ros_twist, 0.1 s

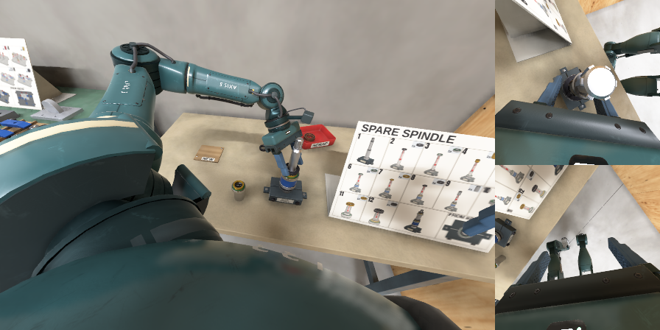R 387 -155 274, 0 0 -100, 0 -100 0, 110. L 421 212 143, -1 -55 -83, -100 4 -1, 58. Base. Head 46 46. Camera 85 58 504, 48 50 -72, 72 -69 0

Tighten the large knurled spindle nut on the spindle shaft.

right_twist: {linear: {x: 0.000, y: 0.000, z: 0.000}, angular: {x: 0.00, y: 0.00, z: 0.00}}
right_gripper: {position: 0.110}
left_twist: {linear: {x: 0.003, y: -0.001, z: 0.003}, angular: {x: -0.02, y: 0.03, z: 1.48}}
left_gripper: {position: 0.058}
cmd_vel: {linear: {x: 0.000, y: 0.000}, angular: {z: 0.00}}
head: {pan: 0.00, tilt: 0.00}
